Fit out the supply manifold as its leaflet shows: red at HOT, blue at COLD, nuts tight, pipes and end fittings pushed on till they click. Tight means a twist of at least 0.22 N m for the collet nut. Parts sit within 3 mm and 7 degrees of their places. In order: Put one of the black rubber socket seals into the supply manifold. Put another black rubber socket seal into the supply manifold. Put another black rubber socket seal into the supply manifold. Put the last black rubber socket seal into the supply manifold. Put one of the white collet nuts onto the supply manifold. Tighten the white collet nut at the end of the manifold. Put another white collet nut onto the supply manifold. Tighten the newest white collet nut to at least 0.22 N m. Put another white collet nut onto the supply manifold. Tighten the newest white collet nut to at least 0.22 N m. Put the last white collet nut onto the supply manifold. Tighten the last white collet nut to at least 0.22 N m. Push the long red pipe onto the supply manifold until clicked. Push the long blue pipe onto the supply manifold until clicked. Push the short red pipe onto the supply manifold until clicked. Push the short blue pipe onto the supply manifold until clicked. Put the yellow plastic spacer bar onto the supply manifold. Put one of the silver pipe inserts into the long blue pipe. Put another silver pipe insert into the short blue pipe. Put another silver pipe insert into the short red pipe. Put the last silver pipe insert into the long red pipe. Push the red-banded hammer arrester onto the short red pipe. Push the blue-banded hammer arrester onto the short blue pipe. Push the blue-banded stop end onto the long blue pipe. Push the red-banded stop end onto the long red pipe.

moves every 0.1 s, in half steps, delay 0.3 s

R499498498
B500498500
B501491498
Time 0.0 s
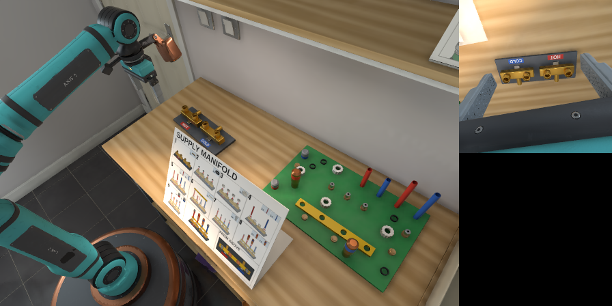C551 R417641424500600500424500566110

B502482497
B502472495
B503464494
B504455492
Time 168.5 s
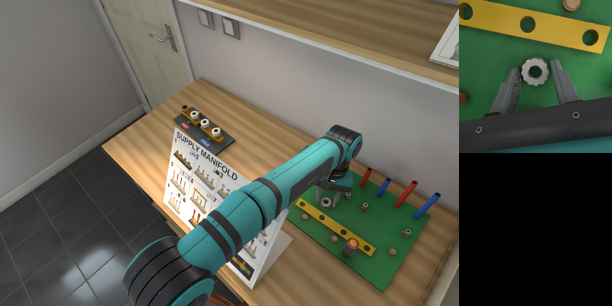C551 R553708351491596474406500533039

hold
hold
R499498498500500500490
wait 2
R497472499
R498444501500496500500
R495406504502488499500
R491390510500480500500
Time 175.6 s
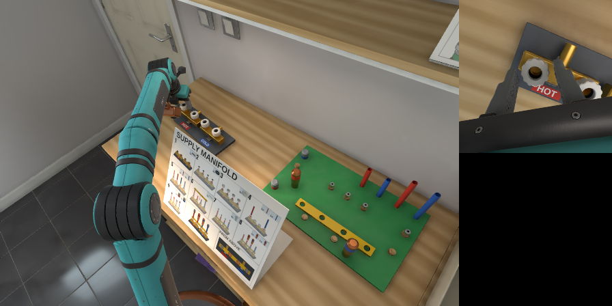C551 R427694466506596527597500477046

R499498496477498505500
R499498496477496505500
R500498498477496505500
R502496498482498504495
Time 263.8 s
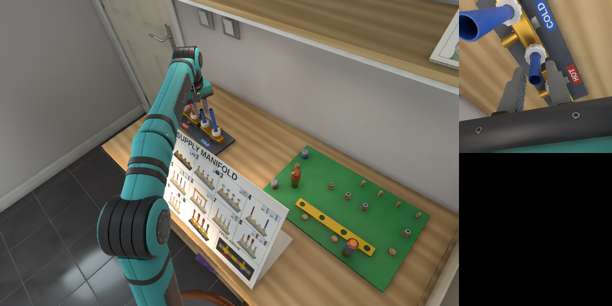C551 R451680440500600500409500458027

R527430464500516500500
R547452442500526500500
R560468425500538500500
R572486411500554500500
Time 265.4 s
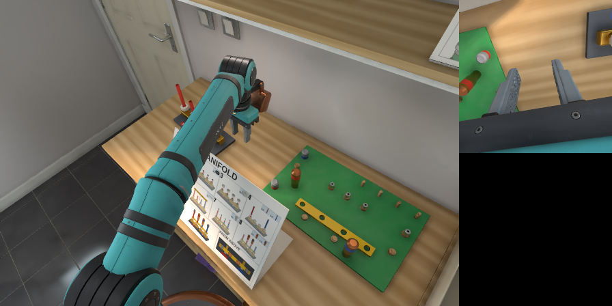C551 R491668392494600496433499574042

R584518413498578504500
R586520414499578504500
R588518415499578504500
R588520416498578504500
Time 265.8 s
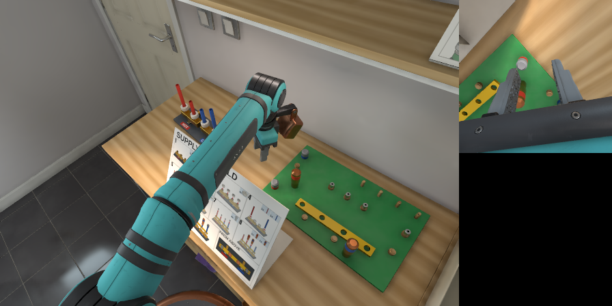C551 R506672376490600498475499597042

R590520419500578502500
R593522419500576500500
R596522416500570500500
R596528416497558499500
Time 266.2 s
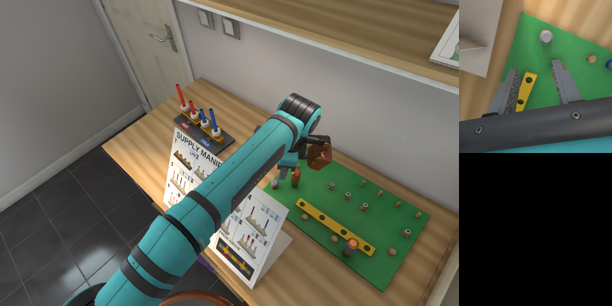C551 R521676361487599503523500597042

R595534417499544498500
R588546423499528498500
R579556429499516498500
R563568444
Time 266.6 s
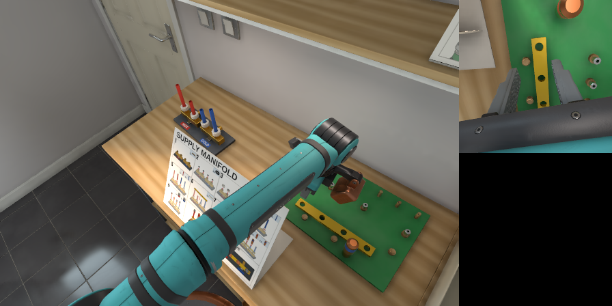C551 R540681345489599509563500578042

R545572461499502499500
R525564477
R510548488
R503528494
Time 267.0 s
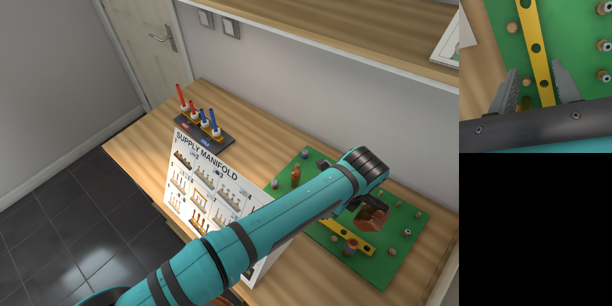C551 R552691335490599509569500573042

hold
hold
hold
hold
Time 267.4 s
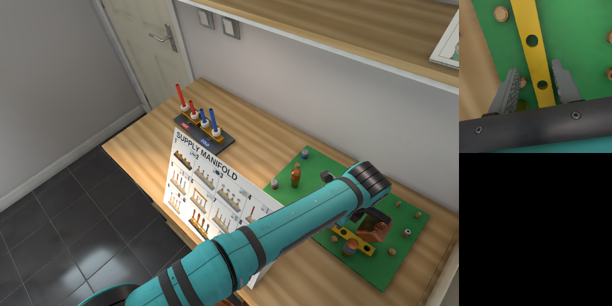C551 R554700333490599509569500573042

hold
R496498501
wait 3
E502500
E515499
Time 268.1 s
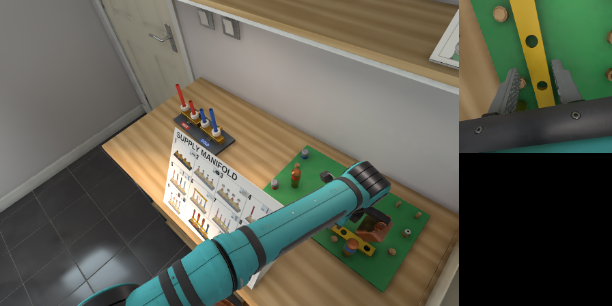C551 R554700333490599509569500573042

E540497
E572495
E605492
E633490
E652489
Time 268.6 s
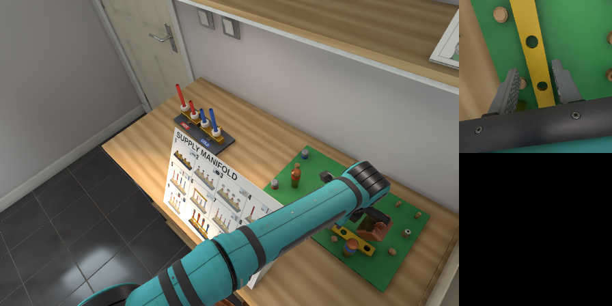C551 R554700333490599509569500573042

E661488
E659488
E646489
E623491
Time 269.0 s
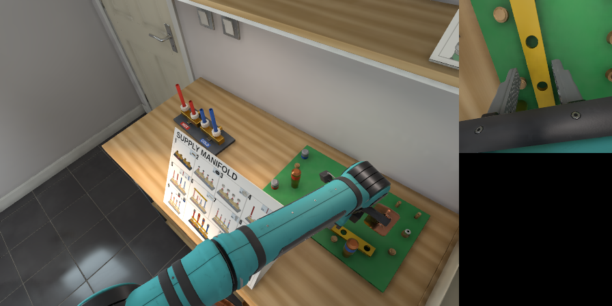C551 R554700333490599509569500573042

E592493
E556496
hold
hold
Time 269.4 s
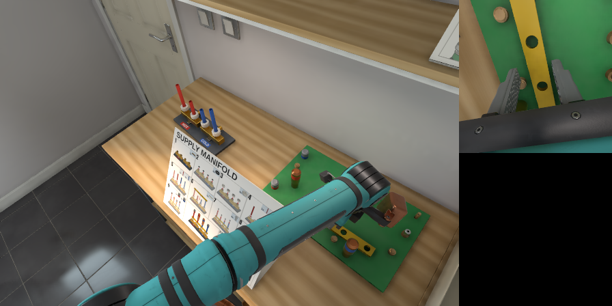C551 R554700333490599509569500573042

hold
hold
hold
hold
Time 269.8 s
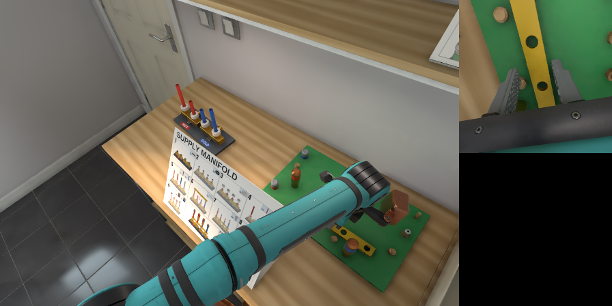C551 R554700333490599509569500573042

R499514502
R499532502
R499546502
R498544499
R498530499
R498516499
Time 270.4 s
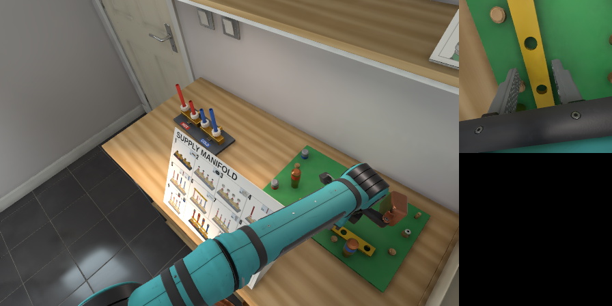C551 R554703334490599509569500573042

R498506499
hold
hold
R498496499500500500493
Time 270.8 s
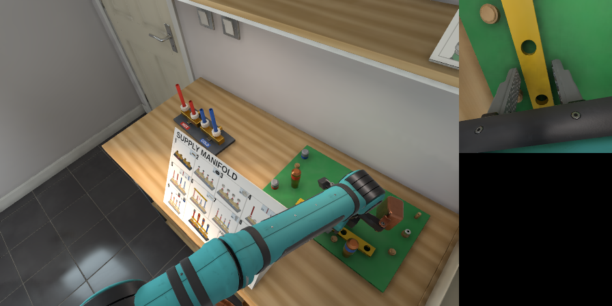C551 R554709334490599509569500573042

hold
hold
hold
R499498498501500498486
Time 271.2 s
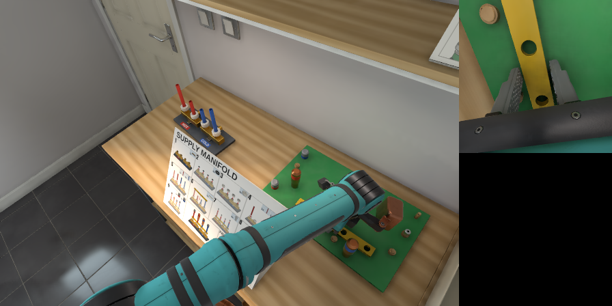C551 R554709334490599509569500573035

hold
hold
R500498500
hold
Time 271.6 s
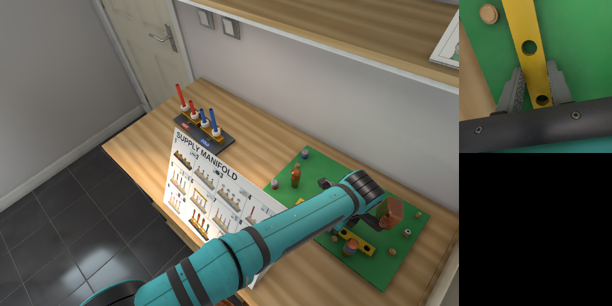C551 R554709334490599509569500573029

hold
R498498499
hold
hold
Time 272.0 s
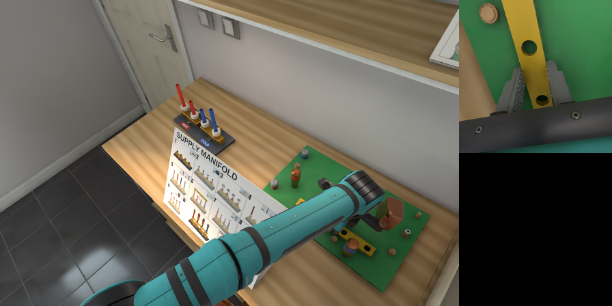C551 R554709334491599509569500573029

R498472499
R498444499
R495408503
R487388509
R480382519
R471388529499502502500
R460402542
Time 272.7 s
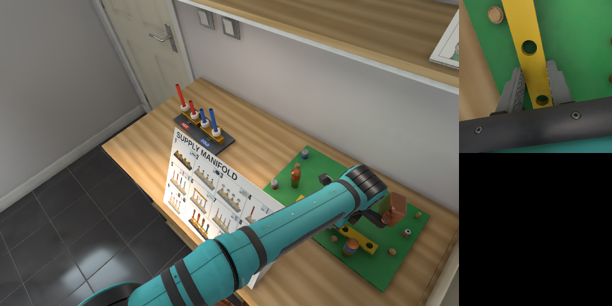C551 R554701334491599509569499573029

R451414552
R437430565500502500500
R428442574
R418456586
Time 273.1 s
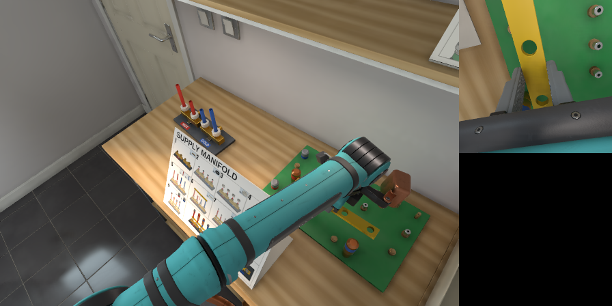C551 R548680340491599509569500572029

R412466594502502501500
R408474599
R406478601502504501500
R405480601
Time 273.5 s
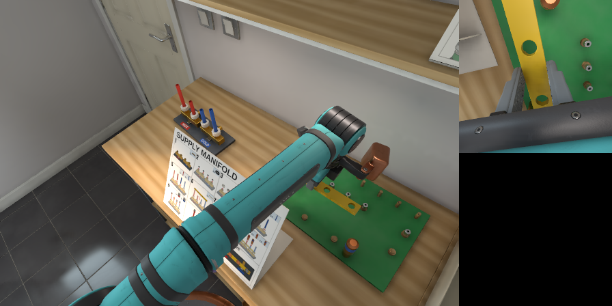C551 R538671351491599508570500571029

R404482599501504502500
R405482599
R405480600
R404480600502502501500
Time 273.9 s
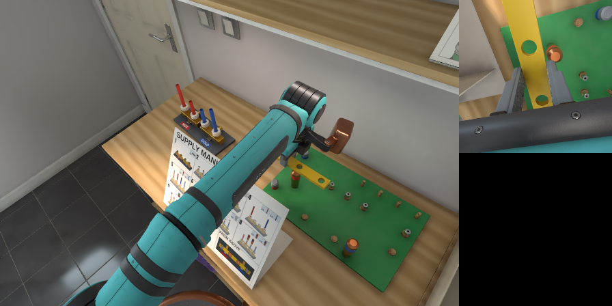C551 R521667369492599509571500570029

R405480601
R405478599502504501500
R404478599
R405480600
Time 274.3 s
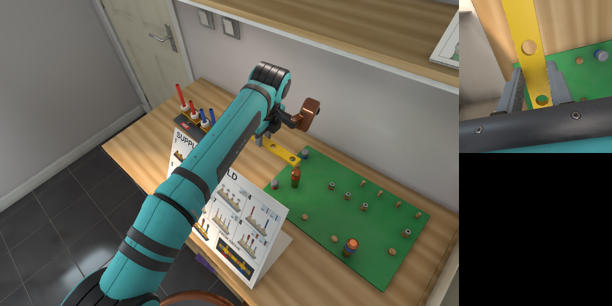C551 R505664387492599509572500569029

R404480598501502502500
R403480596
R403478596
R403478595
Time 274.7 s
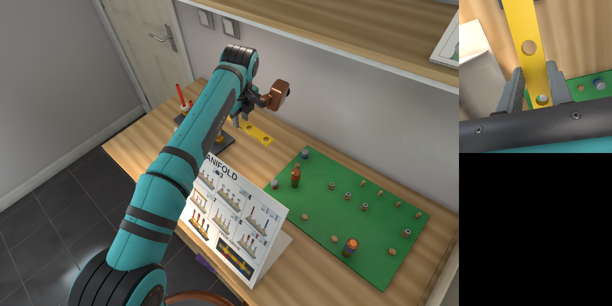C551 R488660405492599509574499568029

R401480595
R401482595
R401486593
R407496588500502502500
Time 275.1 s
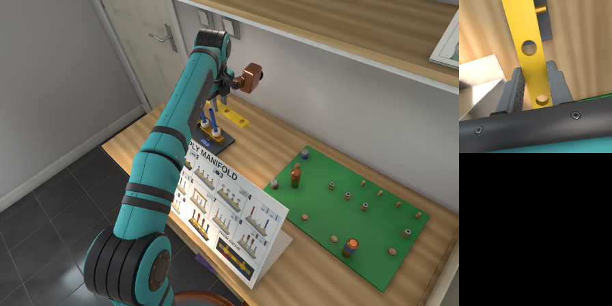C551 R470657422492599510574500567029

R415506579
R438518558
R462522532502500500500
R485516511
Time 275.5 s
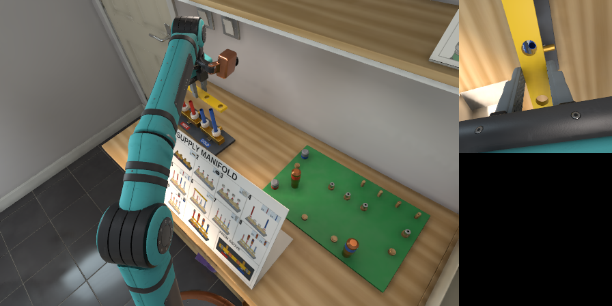C551 R453654439492599509574500567029

hold
hold
hold
hold
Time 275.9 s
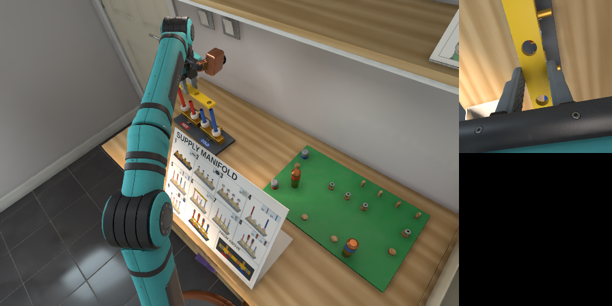C551 R445658447492599510575500567029

hold
hold
R501496496
R503496495
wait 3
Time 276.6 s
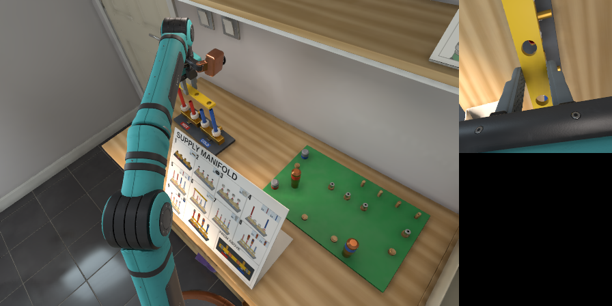C551 R444659447492599510575500567029

hold
R496504497
R496512497502500502500
R496518497
R498518498
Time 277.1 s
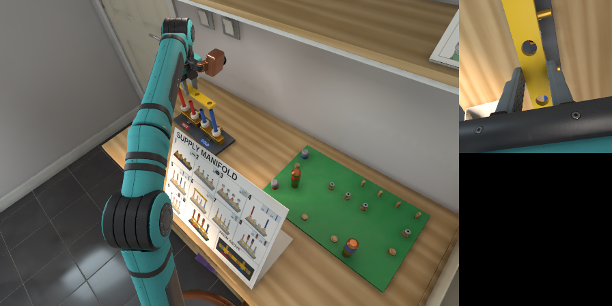C551 R445659447492599510575500567029

R500518498
R500520498
R501532496
R501546496
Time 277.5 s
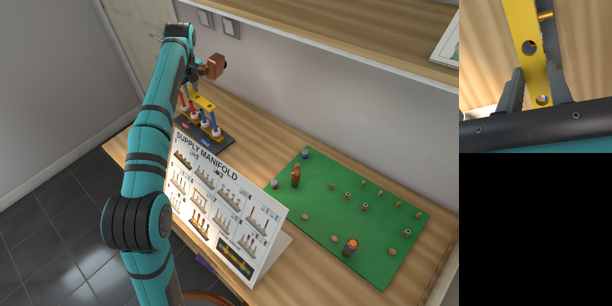C551 R444662447490599510575500567029

R501562496
R500572498
R498576498
R498576498
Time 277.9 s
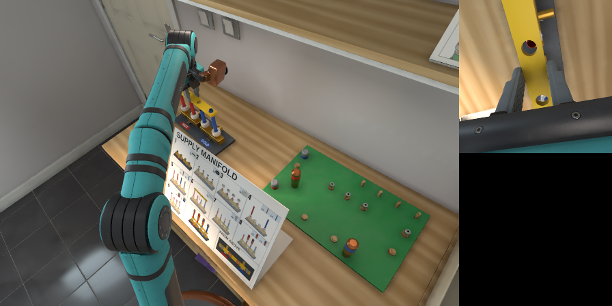C551 R444671447490599510575500567029

R499570496
R501558496
R501540496
R500522498
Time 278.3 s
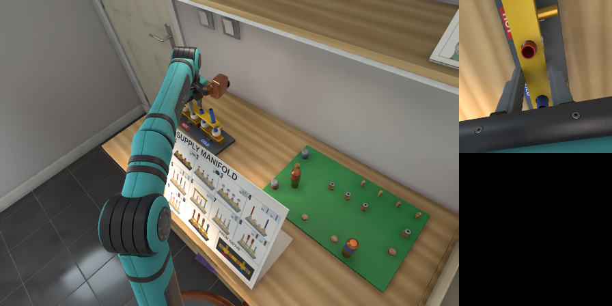C551 R444683448490599510575500567029

hold
hold
hold
R499496496502500500513
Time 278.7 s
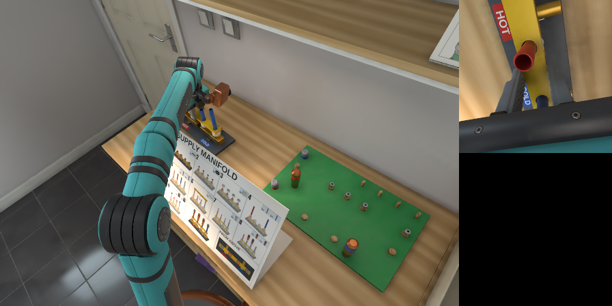C551 R444691447490599510575500567029

hold
hold
R500498498
hold
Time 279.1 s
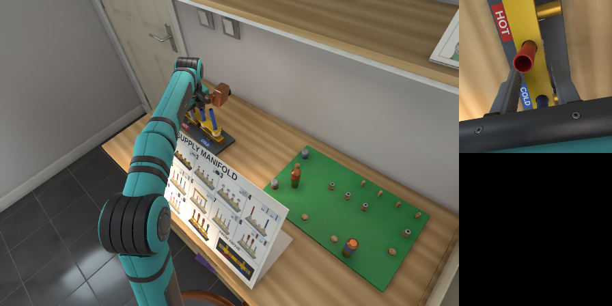C551 R444691447491599511575500567042

hold
hold
R501472496
R501444496
R501408496
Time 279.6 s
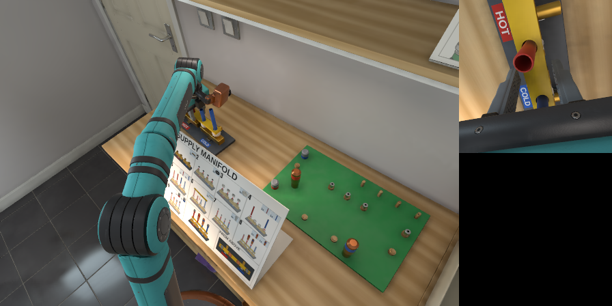C551 R444691447490599511575500567042

R500390498
R505398497
R517420492500498500484
R549452483
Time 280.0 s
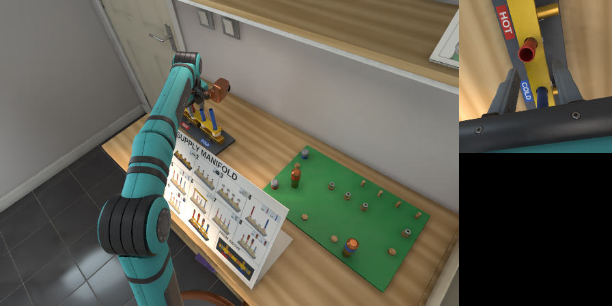C551 R445681447491599511575500567042

R581476472
R610496459498500500500
R620508451496500497500
R623516442495498495500
